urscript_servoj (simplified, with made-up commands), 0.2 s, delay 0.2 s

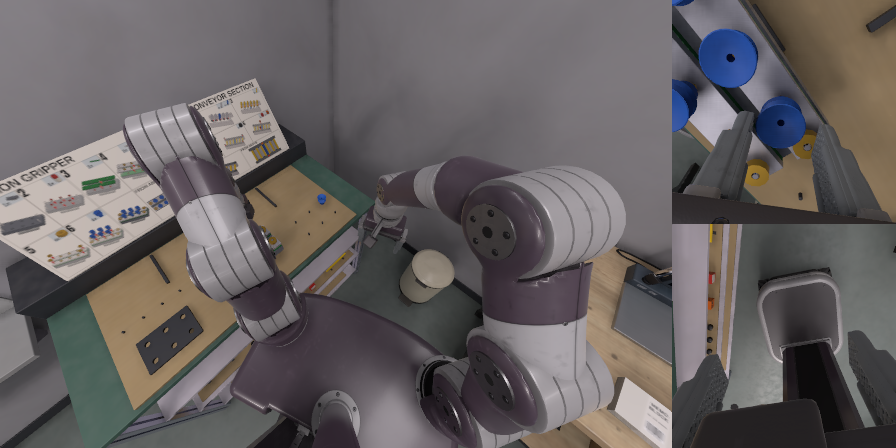R joints -38 15 17 105 0 43 38, 348 36 1062, 0 0 -100, 0 -100 0, 94. L joints 52 9 33 106 0 32 -119, 261 451 1007, 0 0 -100, 92 40 0, 46. Torso joints 769. Base. Camera 7 30 1632, 51 21 -83, 38 -92 0
right: servoj([-0.6612, 0.2669, 0.2925, 1.8377, 0.0000, 0.7460, 0.6614])
right: rq_move(0)
left: servoj([0.9158, 0.1550, 0.5804, 1.8521, 0.0013, 0.5553, -2.0767])
left: rq_move(131)
set_torso([0.769])
set_base([0.000, 0.000, 0.0000])

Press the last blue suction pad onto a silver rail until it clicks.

right: servoj([-0.6628, 0.2675, 0.2923, 1.8368, -0.0005, 0.7463, 0.6632])
left: servoj([0.6777, 0.2387, 0.5214, 1.7306, 0.0030, 0.6533, -1.8403])
left: rq_move(109)
